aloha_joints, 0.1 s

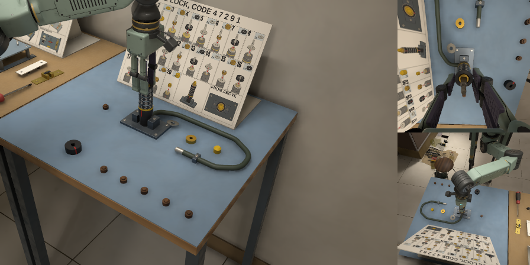R joints -30 114 85 72 68 102 43, 797 -97 139, 0 0 -100, -100 -3 0, 37. Torso joints 577. Base. Camera 80 -643 679, 70 37 -61, 52 -85 8
[-0.515, 1.995, 1.481, 1.250, 1.190, 1.775, 0.742, 0.30, 0.577, 0.000, 0.000, 0.000]

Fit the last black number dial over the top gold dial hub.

[-0.517, 1.994, 1.481, 1.254, 1.190, 1.773, 0.741, 0.39, 0.577, 0.000, 0.000, 0.000]
